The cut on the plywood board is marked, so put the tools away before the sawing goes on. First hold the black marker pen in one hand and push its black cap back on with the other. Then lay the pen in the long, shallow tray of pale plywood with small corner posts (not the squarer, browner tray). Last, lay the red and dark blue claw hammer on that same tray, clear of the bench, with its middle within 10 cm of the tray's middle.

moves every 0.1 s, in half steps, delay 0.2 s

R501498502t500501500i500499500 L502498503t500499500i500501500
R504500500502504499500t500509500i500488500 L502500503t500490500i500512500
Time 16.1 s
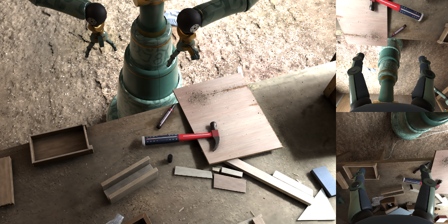C558 R458753463500600500594500533083t500451596i500549597e401696484 L526734441500600500406500467083t500550596i500451597e577687477

R509500495502510496500t500512500 L499502503498502501500t500488500
R517502482505522492500t500511499i500490499 L500504504497506499500t500489500i500511500
R528504469509536488500t500508499i500490499 L499508506496508500500t500492500i500510500
R537506461511546484500t500506500i500495500 L499512506496510500500t500494500i500509500
R540506454512554481500t500505500i500495500 L500516507496514500500t500495500i500504500
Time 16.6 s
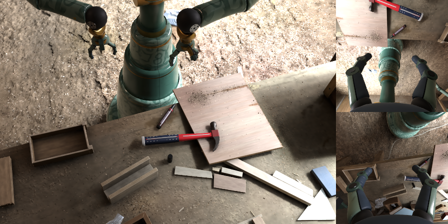C558 R462754458506600504598493517060t500464596i500535597e403703485 L525736441500600498405499470060t500536597i500465597e577688478

R543508452513558480500t500505500i500496500 L498520508494516501500t500495500i500504500
R545508451513558480500t500504501i500484499 L498522508491520501500t500499500i500509499
R543508452513558480500t500501500i500498500 L496526509489522502500t500487498i500527493
R543508452513558480500t500501500 L495530510489524502500t500499500i500499500
R543508452513558480500 L495530510489526502500t500501500i500492501
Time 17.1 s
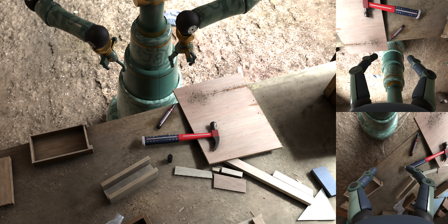C558 R475757443530595507587475458043t500471597i500524597e414717483 L524743443498600491401497489029t500525596i500485595e579691479

R545508451513558480500 L496530509489526502500
R545508451513558480500 L496530509488524500500
R543508452513558480500 L496532509488524500500
R544508454512556481500e557536498 L496532509489526502500
R544508454512556481500 L497532511489526502500
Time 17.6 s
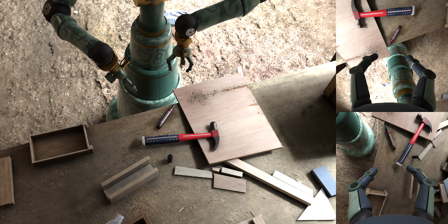C558 R487759429549587497546471416046t500471596i500528597e426728481 L523752444494598482401496513046t500529597i500472597e580695481

R546508453513558480500 L496530509489526502500
R546508453513558480500 L495530510488526500500
R543508452513558480500 L496528509488524500500
R544510454513558480500 L496528509491522501500
R544508454513558480500 L497524507493520500500
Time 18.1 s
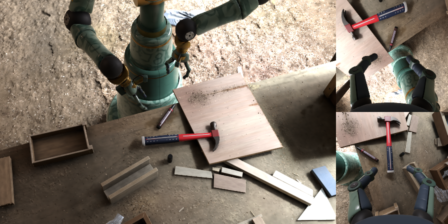C558 R498762416558579480496478402046t500471596i500528597e442735480 L522759446488596475406498535046t500529597i500472597e581699484

R544508454513558480500 L497520507493518500500
R543506455512554481500 L497516507494514501500
R539506460510550482500 L499512506494510501500
R529504470508538486500 L498508504496508500500
R520502483506524491500 L498506504498506501500
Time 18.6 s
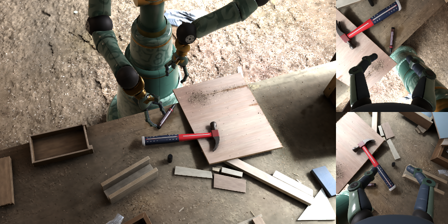C558 R510764403556572459445495417046t500471596i500528597e460738479 L521765447484594471413500549046t500529597i500472597e581702485

R511500491502514496500
hold
hold
hold
hold
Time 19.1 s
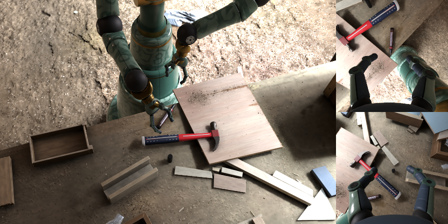C558 R513765400554571454435500424046t500471596i500528597e465738478 L521766447482594471414500551046t500529597i500472597e581702485

hold
R498498504 L500498504
hold
L499498503
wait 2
L499500503
R499506503e505508497 L499506503e501512502
R499518503e508520498 L499518503e500530504
R499530503e508532498 L499530503e501546506
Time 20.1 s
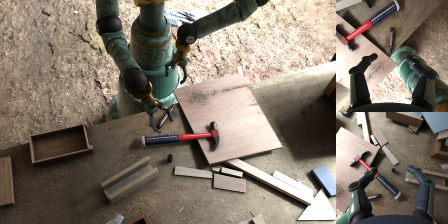C558 R513766400554571454435500424046t500471596i500528597e465738478 L521767447482594471414500551046t500529597i500472597e581703486

R498540501e506540499 L499542503e500556507
R499550503e508542498 L499550503e500562507
R499550503e506542499 L501550502e499556506
R499544503e505540497 L501542502e499550503
R499536503e505540497 L498536501e501546502
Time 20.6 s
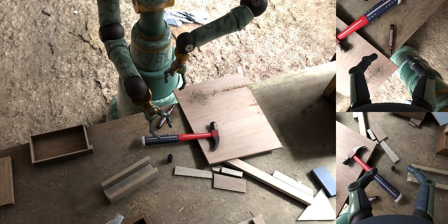C558 R513777400554571454435500424046t500471596i500528597e466749479 L521778447482594471414500551046t500529597i500472597e581718488

R499534503e504540495 L498536501e500546500
R498538501e504540495 L499538503e501548502
R498540501e504540495 L499540503e501548502
R501538502502500499500e505540497 L499538503e500546500
R501536502e505540497 L498536501e502546499
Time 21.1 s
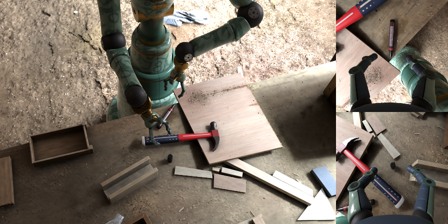C558 R513790400554571454435500424046t500471596i500528597e467760479 L521791447482594471414500551046t500529597i500472597e582731488

R499536503500500500500e503542498 L498538501e500548500
R499536503e503542498 L499538503e501548502
R499538503e503542498 L499538503e501548502
R500536500e505542497 L501536502e501548502
R500528500e505542497 L501528502e504546500
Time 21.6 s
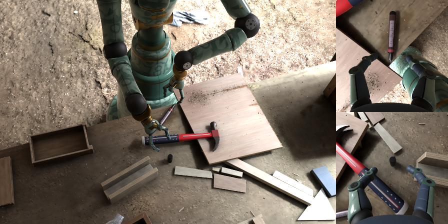C558 R513801400554571454435500424046t500471596i500528597e467772480 L520801447482594471414500551046t500529597i500472597e582744489

R499516503e505532497 L501516502e503534501
R499504503 Le500516500
L498500501
hold
hold
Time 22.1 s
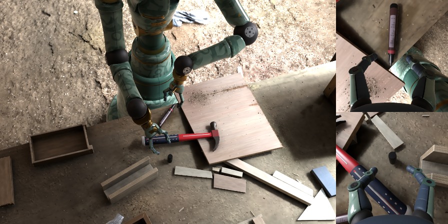C558 R513803400554571454435500424046t500471596i500528597e468779480 L521804447482594471414500551046t500529597i500472597e583751489

R507510493t500502500i500498500 L496514498t500498500i500502500
R516520488t500505500i500495500 L493528493t500495500i500505500
R521526485 L494536490
R521528485t500505500i500495500 L492540491t500495500i500505500
R518524487t500505500i500495500 L492534491t500495500i500505500
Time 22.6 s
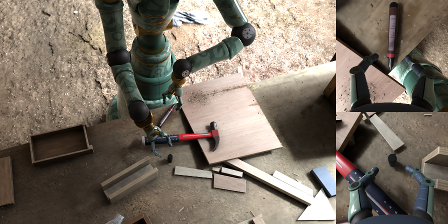C558 R516808397554571455435500424038t500476596i500524597e471778477 L519811445482594471414500551038t500524597i500476597e580753489

R513516490t500505500i500495500 L494524494t500495500i500505500
R507508496t500505500i500495500 L498512497t500495500i500505500
Rt500505500i500495500 Lt500494500i500505500
Rt500505500i500495500 Lt500494500i500506500
Rt500505500i500495500 Lt500494500i500505500
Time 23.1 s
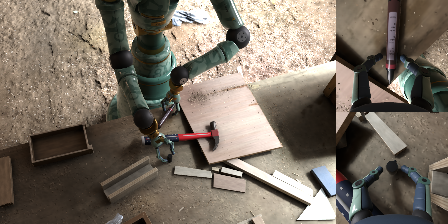C558 R519811395554571454435500424025t500482597i500518597e473776474 L519815444482594471414500551024t500517597i500482597e577756488

Rt500505500i500495500 Lt500494500i500506500
Rt500505500i500495500 Lt500494500i500506500
Rt500502500i500498500 Lt500496498i500507498
Rt500508496i500488495 Lt500488494i500518491
Rt500514493i500479489 Lt500482489i500527483
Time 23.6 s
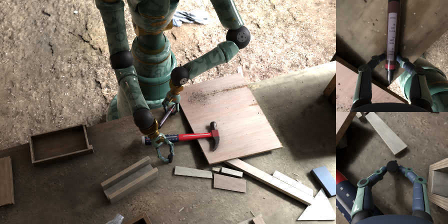C558 R519811395554571454435500424015t500488597i500514597e473776474 L518815444482594471414500551014t500511597i500486598e577756488

Rt500518490i500473484 L499500503t500480488i500528481
Lt500480488i500528482
Rt500518490 Lt500480489
Ri500474485 L499496503
R498492501i500474484 L500486500
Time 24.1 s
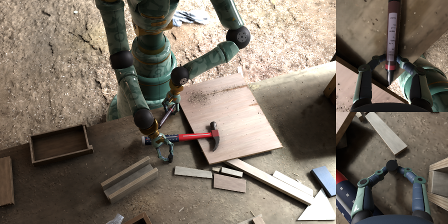C558 R519812395554571454435500424011t500490596i500511596e473776474 L519815444482594471414500551012t500510596i500488596e577756488

R498484501t500519490i500473484 L500472500
R500474500 L500458500506496501500
R499464503 L499448503512490504500
R499452506 L500454500522480510500
R499444510498496501500 L499466498534470514500
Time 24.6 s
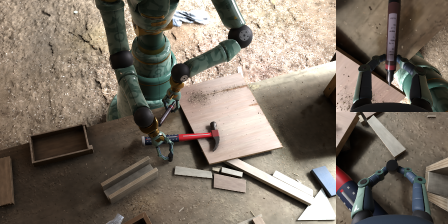C558 R519806395554571454435500424011t500490596i500512596e473776474 L518807444482595474412496548012t500510596i500488596e579752487

R497442518499492503500 L500476496541464517500
R492442529502486503500 L500484496544462518500
R489448542503478505500 L498486497547462518500
R487452555502474508500 L498488497547460518500
R485456563502470511500 L500488496547460518500
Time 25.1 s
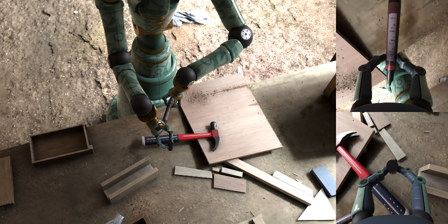C558 R517792401556573461444499417011t500490596i500512596e470777475 L518801443471596503405471511012t500510596i500488596e577751484

R485460568502466511500 L501488497547460518500
R485462571505464511500 L501488497547460518500
R483460572505464511500 L501488497545460519500
R483460572504464510500e470496493 L501490497545460519500
R485462571504464510500e457490484 L501490497547460518500
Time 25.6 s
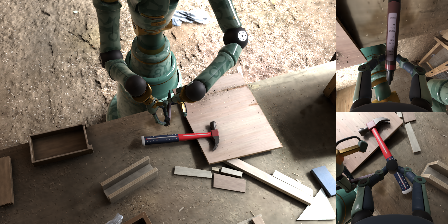C558 R513780422558580483476497403011t500490596i500512596e462778476 L518797442446579529420461455012t500510596i500488596e573753483

R487464567504468510500e449484475 L500488500547460518500
R491468562504470510500e452480471 L500488500545460519500
R498478550502476508500e464480473 L502488499545460519500
R505486539503482505500e477482479 L500490500547462518500
R512496528502488503500e492488484 L500492500544464518500
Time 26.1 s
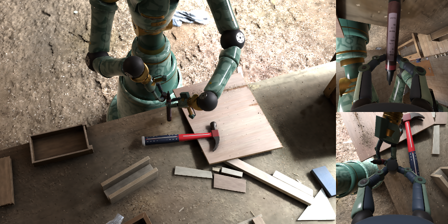C558 R511772438553585501503499400011t500490596i500512596e450774471 L518794441421552533451479416012t500510596i500488596e571756485

R520502518501492502500e502494487 L500496500538466516500
R522508510e505496490 L501506502528476511500
R522512505e502496492 L501514502516486507500
R518516503e500496493 L498518501508492505500
R513516502e500496496 L499520503
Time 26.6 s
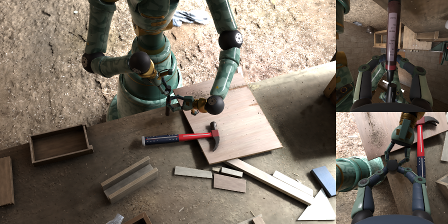C558 R515774441552586504508500400011t500490596i500512596e449772468 L517795440410535526472499404012t500510596i500488596e570760488

R508512502e499498498 L499514503
R504508502 L499508503
R499506503
R498504501
hold
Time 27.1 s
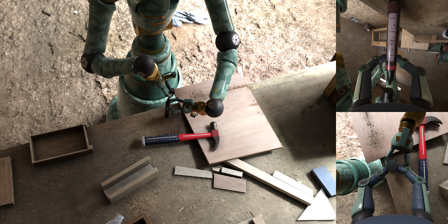C558 R517777441552586504508500400011t500490596i500512596e449772468 L517798440409534525474500404012t500510596i500488596e568761488

R501500502
hold
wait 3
R501508502498500501500
R502520503498500504500
R502522503
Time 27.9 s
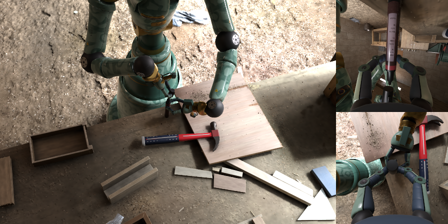C558 R517778441552586504508500400011t500490596i500512596e448772469 L517798440409534525474500404012t500510596i500488596e568761488

R501520502
R496512500500496500500
R494506501501492497500
R491504501504488488500
R488504500507484477500
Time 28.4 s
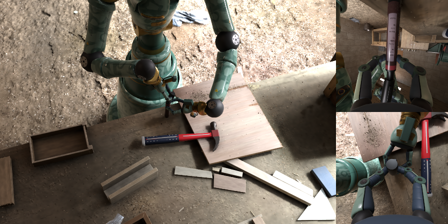C558 R517783441550586505510499400010t500490596i500512596e447773470 L517798440409534525474500404012t500510596i500488596e568761487

R487506498507482472500
R490506499505482471500
R493506500504482472500
R494504501502484477500
R499504503500502493500
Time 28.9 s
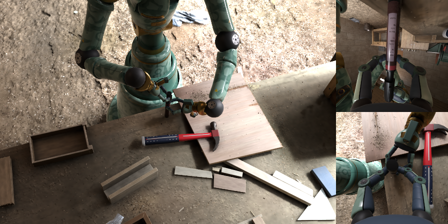C558 R515783441568571518526500404010t500491596i500511596e442773474 L517798440409534525474500404012t500510596i500488596e568761487

R507504503500522507500
R509504506500530512500
R506506506499530510500
R502508503500518504500
R499508503501506497500
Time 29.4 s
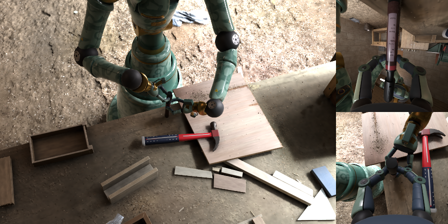C558 R516784441569572507511499401009t500491595i500511596e442774477 L517798440409534525473500404012t500510596i500488596e568761487

R499506503
hold
hold
R499504503t500513493i500479489
R499506503t500505498i500492497
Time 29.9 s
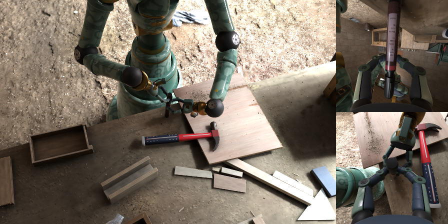C558 R515785441570571505508500400009t500491595i500511596e441775479 L518798440409534525473500404012t500510596i500488596e568761488

R502496503t500499500i500501500
R504480502t500497500i500503500
R504468502t500495500i500504500
R501468502
R499478503t500497500
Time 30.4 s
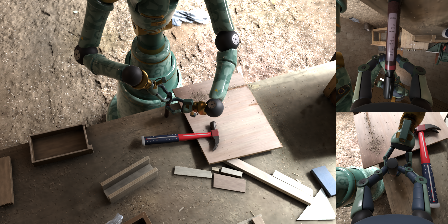C558 R516782441570571506508500400017t500487596i500515596e441774478 L517798440409534525474500404012t500510596i500488596e568761488

R499492503t500498500
Rt500498500i500501500
hold
Rt500498500
hold
R501498502
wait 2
R501500502t500504500i500496500
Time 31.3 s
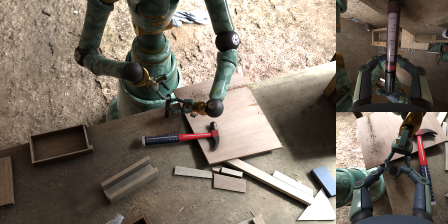C558 R516780441570571505508500400024t500482596i500517596e442774477 L517798440409534525474500404012t500510596i500488596e568761488

R501502502
R501502502i500496500
R501502502t500504500i500496500
R499502503i500496501
R499504503t500504500i500496500
R499506503t500504500i500495500
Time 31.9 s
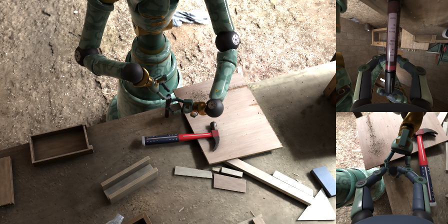C558 R516781441570571505508500400012t500488596i500511597e442774477 L517798440409534525474500404012t500510596i500488596e568761488

R501508502t500504501
R501510502t500501500i500496499
R499514503t500508496i500486494
R499516503t500515492i500478488
R499514503t500519489i500476484
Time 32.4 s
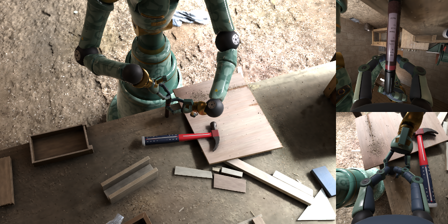C558 R516782441571571505508499400000t500493595i500502593e442774478 L517798440409534525473500404012t500510596i500488596e568761488

Rt500516490i500481487
R498512501
Rt500515491i500482488
hold
R500510500
R500504500t500509495i500490494
R499496503t500497500i500506502
R499492503500500496500t500488502i500518504
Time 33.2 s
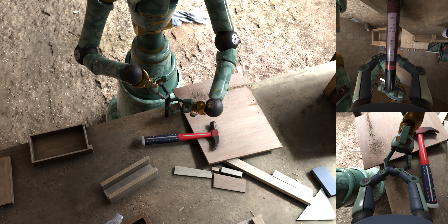C558 R516782441570571506508500400000t500494594i500500592e442774478 L517798440409534525474500404012t500510596i500488596e568761487

R499490503500500488500t500487502i500518504
R498492501500500481500
R498498501502500477500
R498502501503500475500
R499506503501500476500
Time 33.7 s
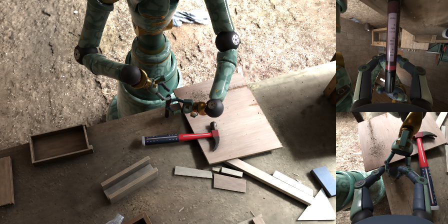C558 R516781441577563506508500400024t500481596i500517597e440775481 L517798440409534525474500404012t500510596i500488596e568761487

R499520503501500476500
R498532501501500476500
R498536501502502477500
R499532503502502480500
R499520503502500487500
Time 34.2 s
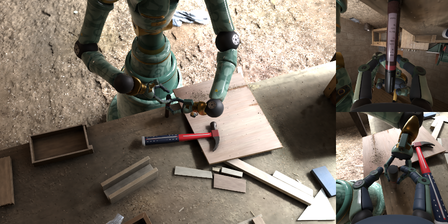C558 R516786441590544507508500400027t500481596i500518597e440778489 L517798440409534525474500404012t500510596i500488596e568761487

R499506503500500496500
hold
hold
Rt500505500i500495500 Lt500485493i500523488
R501500502 Lt500495498i500509497
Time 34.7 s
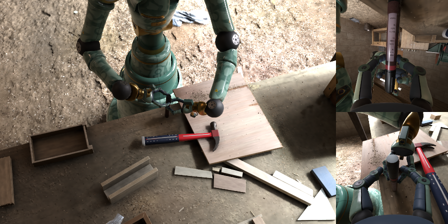C558 R516789441593536507507500400027t500481596i500518597e441778491 L517798440409534525474500404012t500510596i500488596e568761487

R501502502t500505500i500495500 Lt500501500i500499500
R498500501t500505500i500495500 L501498502t500503500i500497500
R494490499499498503500t500505500i500500499 L509494499t500505500i500496500
R489476497499498506500t500502500i500499500 L520488497t500517500i500485500
R477462493498498513500t500507497i500487495e484490482 L537478496t500514500i500487500
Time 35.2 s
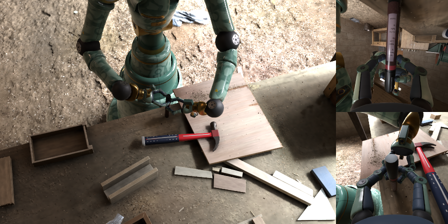C558 R515789441593537507508500400016t500487597i500514597e441778490 L518798440409534525473500404018t500514596i500485597e569761487

R465454489495498522500t500513493i500476489 L555468497i500491500
R449464482493496535500t500518490i500472483 L571464512
R434482477492496545500i500474485 L585464532
R428498474490494553500t500518490i500474485 L596464549
R424508472488494557500 L603466561
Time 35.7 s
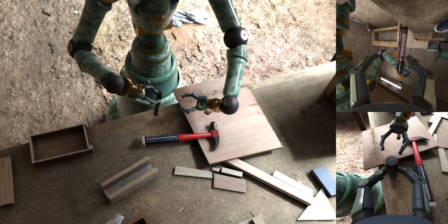C558 R501781436577564507511497401012t500489596i500512596e432772482 L537790443409534525474500404044t500528596i500473597e579757492

R421512471489494558500 L605466564
R421512471489494558500 L600466563
R420512469489494558500 L580472549
R418514470489494558500 L555480536
R415518468490494556500 L529488520
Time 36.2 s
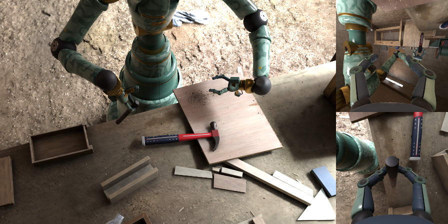C558 R481785428536593503519495402012t500489596i500512596e423759471 L561782457409534525474500404044t500528596i500473597e595751508

R409520467491494550500 L510494508
R400526463492494545500
R393530460492496540500
R389532461493496537500
R391534461493496537500
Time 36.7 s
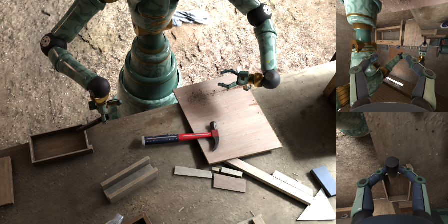C558 R454792418491599495525498403012t500489596i500512596e417751468 L565781459409534525474500404044t500528596i500473597e597749510

R409540467494496532500
R431546476496496524500
R461554486497498514500
R485556495
R498548501
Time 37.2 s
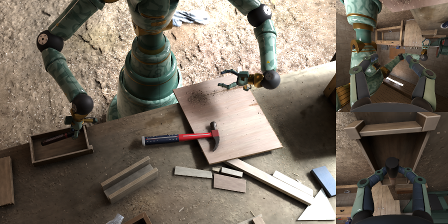C558 R432806409466594490529500404012t500489596i500512596e417750468 L565781459409534525473500404044t500528596i500473597e597749510

R501538502
R501524502
R499512503
hold
hold
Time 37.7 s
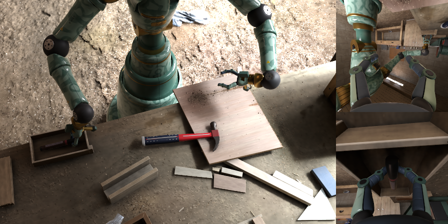C558 R432813409466594490529500404012t500489596i500512596e420754468 L565781459409534525473500404044t500528596i500473597e597749510

R501498502
hold
Rt500514494i500479490
Rt500505498i500492497
R499494503t500499500i500501500
R499482503t500497500i500503500
R501468502t500495500i500505500
R501446502t500485500i500515500
R506428501t500487500i500512500
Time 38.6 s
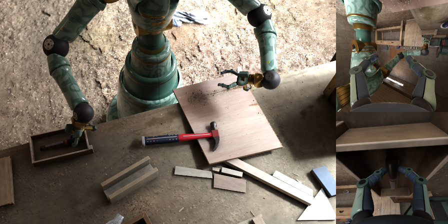C558 R432810409466594490529500404019t500485596i500515596e419753468 L565781459409534525473500404044t500528596i500473597e597749510

R525428503501502497500
R553440505501502494500
R587462507501504490500
R613480508503506486500
R627490508503506486500
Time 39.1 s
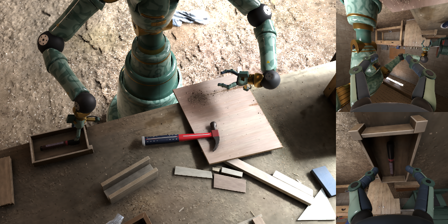C558 R440795410469595491527500404043t500473596i500527597e419751465 L565781459409534525473500404044t500528596i500473597e597749510

R630494509503506486500
R630494509503506486500
R630494509502506485500e584514465
R631494511502506485500e578496459
R630494509503506486500e584494465
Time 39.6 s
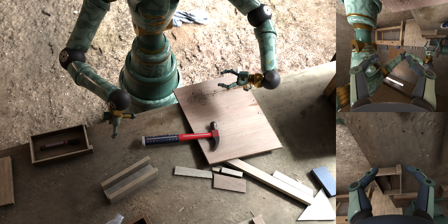C558 R479793412483598496521499402044t500473596i500527597e440759456 L565781459409534525473500404044t500528596i500473597e597749510

R630494509503506486500e597500475
R630494509502506485500e603500484
R630494509502506485500
R628494510502506485500
R623496509503506486500
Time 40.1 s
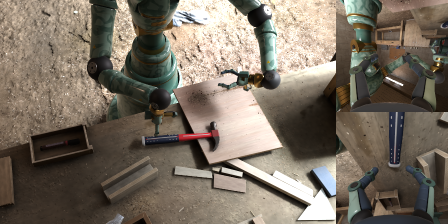C558 R516792414496600499515500401044t500473596i500527597e466758450 L565781459409534525473500404044t500528596i500473597e597750510

R615500507503506486500
R589512506503504489500
R558522506500502493500
R528522504500502496500
R506518501
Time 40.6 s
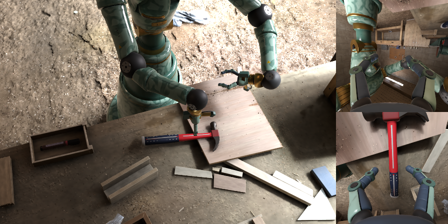C558 R543794415506600501511501401044t500473596i500527597e489753452 L565781459409534525473500404044t500528596i500473597e597750510

R497510502
hold
R497498502
hold
hold
